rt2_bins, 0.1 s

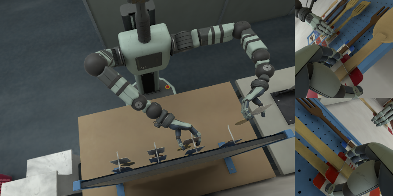R 628 60 304, 99 7 -15, -7 100 -2, 44, tips 13 11 104, 18 71 105, 4 64 104, -10 67 102. L 580 352 315, 99 -3 -15, 4 100 2, 45, tips 13 -10 104, 18 -71 105, 4 -64 104, -11 -66 101. Base. Camera 722 -81 1044, -42 3 -91, 22 97 -7

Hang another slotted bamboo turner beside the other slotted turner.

0 130 128 128 128 129 126 117 128 124 128 128 130 128 128 130 128 128 130 128 128 128 128 128 128 128 159 128 128 128 128 128 128 128 128 128 128 128 128 128 128 128
